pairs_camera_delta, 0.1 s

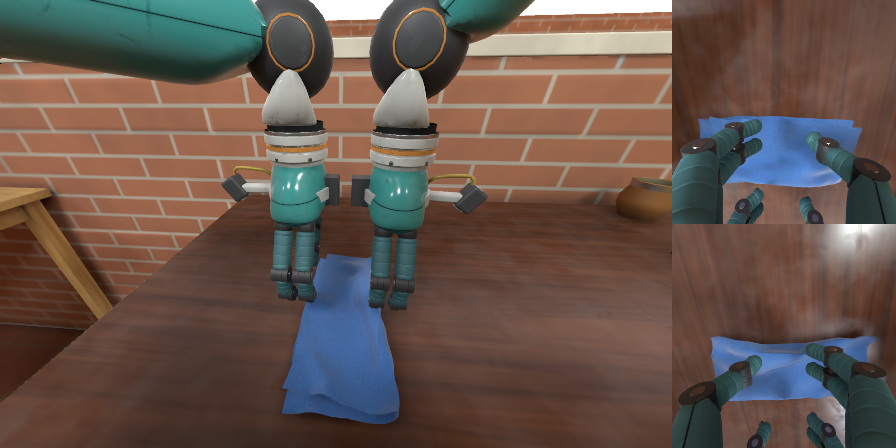R 62 70 288, -1 88 48, -13 48 -87, 48, tips 0 -33 146, 12 32 147, -12 32 147. L -38 64 298, 0 88 48, 13 -48 87, 47, tips 0 33 145, 12 -32 147, -12 -32 147. Base. Head 0 29. Camera 260, 0 -88 -48

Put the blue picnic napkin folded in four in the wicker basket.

R: position x=-4 y=+11 z=+6 rotation rx=-0.5 ry=+0.0 rz=+0.0 grip=+1 thumb thumb_x=+0 thumb_y=+0 thumb_z=+0 index index_x=+0 index_y=+0 index_z=+0 middle middle_x=+0 middle_y=+0 middle_z=+0 | L: position x=+2 y=+12 z=+5 rotation rx=-0.5 ry=+0.0 rz=+0.0 grip=+1 thumb thumb_x=+0 thumb_y=+0 thumb_z=+0 index index_x=+0 index_y=+0 index_z=+0 middle middle_x=+0 middle_y=+1 middle_z=+0 | base forward=+0 left=+0 turn_left=+0.0
